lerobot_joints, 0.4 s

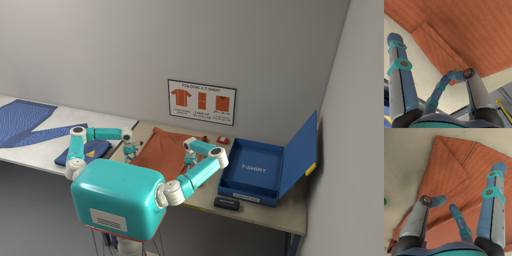R joints 90 52 -92 93 95 -71 -33, 508 -213 70, 4 0 -100, 0 100 0, 12, tips 0 -13 123, 92 0 112, 0 12 123, -93 0 111. L joints 79 54 -77 101 -93 82 -27, 475 207 71, 2 1 -100, -1 -100 -1, 0, tips 0 6 119, 93 0 111, 0 -2 117, -91 0 113. Torso joints 400. Base. Camera -911 -691 1456, 77 26 -58, 31 -95 -1
{"right_j1.pos": 89.9, "right_j2.pos": 52.2, "right_j3.pos": -92.3, "right_j4.pos": 92.5, "right_j5.pos": 95.4, "right_j6.pos": -71.0, "right_j7.pos": -33.0, "right_grip.pos": 9, "right_thumb_x.pos": 0.0, "right_thumb_y.pos": -12.9, "right_thumb_z.pos": 123.1, "right_index_x.pos": 91.7, "right_index_y.pos": 0.0, "right_index_z.pos": 112.5, "right_middle_x.pos": 0.0, "right_middle_y.pos": 12.0, "right_middle_z.pos": 122.5, "right_ring_x.pos": -93.5, "right_ring_y.pos": 0.0, "right_ring_z.pos": 111.0, "left_j1.pos": 78.9, "left_j2.pos": 53.7, "left_j3.pos": -76.6, "left_j4.pos": 100.7, "left_j5.pos": -93.2, "left_j6.pos": 81.5, "left_j7.pos": -27.2, "left_grip.pos": 0, "left_thumb_x.pos": 0.0, "left_thumb_y.pos": 6.4, "left_thumb_z.pos": 119.1, "left_index_x.pos": 93.2, "left_index_y.pos": 0.0, "left_index_z.pos": 111.3, "left_middle_x.pos": 0.0, "left_middle_y.pos": -2.4, "left_middle_z.pos": 117.0, "left_ring_x.pos": -91.0, "left_ring_y.pos": 0.0, "left_ring_z.pos": 113.0, "t1.pos": 400.3, "forward.pos": 0.0, "left.pos": 0.0, "turn_left.pos": 0.0}

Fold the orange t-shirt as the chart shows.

{"right_j1.pos": 87.3, "right_j2.pos": 48.9, "right_j3.pos": -93.3, "right_j4.pos": 88.6, "right_j5.pos": 94.9, "right_j6.pos": -69.6, "right_j7.pos": -34.1, "right_grip.pos": 11, "right_thumb_x.pos": 0.0, "right_thumb_y.pos": -13.3, "right_thumb_z.pos": 123.6, "right_index_x.pos": 95.0, "right_index_y.pos": 0.0, "right_index_z.pos": 109.2, "right_middle_x.pos": 0.0, "right_middle_y.pos": 12.7, "right_middle_z.pos": 122.5, "right_ring_x.pos": -94.9, "right_ring_y.pos": 0.0, "right_ring_z.pos": 109.5, "left_j1.pos": 76.6, "left_j2.pos": 50.9, "left_j3.pos": -78.0, "left_j4.pos": 98.2, "left_j5.pos": -94.9, "left_j6.pos": 79.7, "left_j7.pos": -27.5, "left_grip.pos": 11, "left_thumb_x.pos": 0.0, "left_thumb_y.pos": 13.5, "left_thumb_z.pos": 123.4, "left_index_x.pos": 96.2, "left_index_y.pos": 0.0, "left_index_z.pos": 108.4, "left_middle_x.pos": 0.0, "left_middle_y.pos": -13.7, "left_middle_z.pos": 123.8, "left_ring_x.pos": -97.4, "left_ring_y.pos": 0.0, "left_ring_z.pos": 107.3, "t1.pos": 400.1, "forward.pos": -0.1, "left.pos": 0.0, "turn_left.pos": 0.0}
